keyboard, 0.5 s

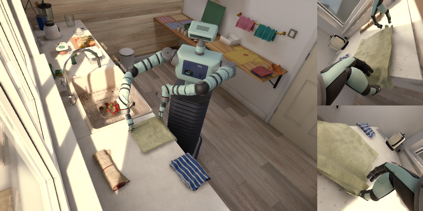R -136 1117 990, 0 100 0, 42 0 -91, 36, tips 12 15 105, 17 64 105, 4 63 105. L 82 1117 1122, 0 100 0, 19 0 98, 36, tips 13 -15 105, 18 -64 106, 4 -63 105. Base. Camera 2063, 4 67 74, 100 -6 0

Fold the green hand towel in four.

R> d5 r32 w22 e10 z14 thumb 0 -7 0 index 0 7 0 middle 0 7 0 L> d10 r27 w1 e7 z14 thumb 0 7 0 index 0 -7 0 middle 0 -7 0
